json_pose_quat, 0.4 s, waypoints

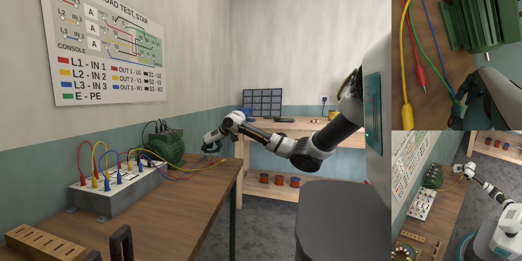R 593 -483 29, 26 -41 -87, 86 51 1, 1, tips 17 35 106, 19 57 107, 7 44 67, -10 40 60, -21 41 54. Base. Camera 176 367 306, 50 -85 -17, -86 -51 -2
{"arm": {"position": [0.593, -0.483, 0.029], "rotation": [0.220, 0.480, 0.841, -0.118], "gripper": 0.001, "thumb": [0.017, 0.035, 0.106], "index": [0.019, 0.057, 0.107], "middle": [0.007, 0.044, 0.067], "ring": [-0.010, 0.040, 0.060], "little": [-0.021, 0.041, 0.054]}, "base": [0.000, 0.000, 0.000]}

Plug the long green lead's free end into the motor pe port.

{"arm": {"position": [0.632, -0.455, 0.109], "rotation": [0.171, 0.537, 0.824, -0.059], "gripper": 0.000, "thumb": [0.018, 0.042, 0.103], "index": [0.020, 0.051, 0.105], "middle": [0.007, 0.044, 0.063], "ring": [-0.010, 0.042, 0.056], "little": [-0.021, 0.042, 0.051]}}
